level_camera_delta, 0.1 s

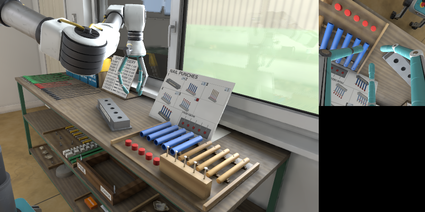R -90 270 917, 0 100 0, -68 0 73, 47, tips 0 -30 199, 26 15 199, -26 15 199. Base. Camera 509, 1 34 94, 100 -4 0

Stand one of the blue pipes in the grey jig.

R506508506500500500501t500500500i500501501m500501501 B500500500
